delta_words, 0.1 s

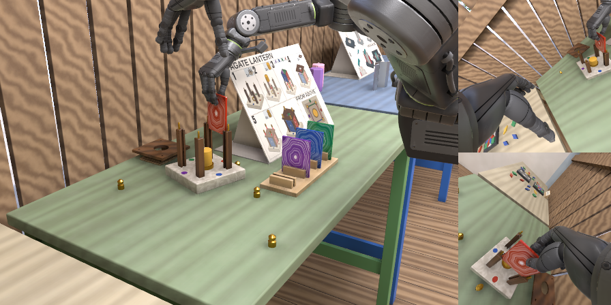R -35 303 1140, -3 100 -2, -74 -4 -67, 1, tips 12 31 105, 19 46 105, 6 44 105, -8 35 48, -18 35 43. L -51 117 760, 0 100 0, 84 0 -54, 81, tips 13 10 103, 18 -89 104, 3 -90 105, -11 -90 102, -24 -88 86. Base. Camera 502, 0 36 93, 100 1 0

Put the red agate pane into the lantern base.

R down 5 close 1t499507498i500498499m499495497r500500500l500500500 L right 0
